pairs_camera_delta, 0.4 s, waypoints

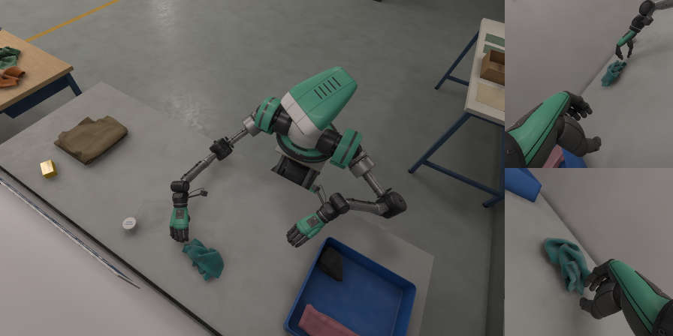R -291 298 1136, -2 81 59, 8 59 -81, 20, tips 14 29 124, 21 65 126, 4 65 125, -12 65 122, -27 68 110. L 175 270 1039, -27 65 71, 82 -23 52, 47, tips 15 -16 124, 21 -77 126, 4 -78 125, -13 -79 122, -27 -81 109. Base. Camera 1161, 5 -57 -82

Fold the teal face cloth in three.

R: position x=+1 y=+25 z=-3 rotation rx=+7.8 ry=-0.2 rz=+0.3 grip=+10 thumb thumb_x=+1 thumb_y=-5 thumb_z=+0 index index_x=+0 index_y=+4 index_z=+0 middle middle_x=+0 middle_y=+5 middle_z=+0 ring ring_x=+0 ring_y=+5 ring_z=+0 little little_x=+0 little_y=+4 little_z=+0 | L: position x=+0 y=+0 z=+1 grip=+1 thumb thumb_x=+0 thumb_y=+0 thumb_z=+0 middle middle_x=+0 middle_y=-1 middle_z=+0 ring ring_x=+0 ring_y=-1 ring_z=+0 little little_x=+0 little_y=+0 little_z=+0 | base forward=+0 left=+0 turn_left=+0.0
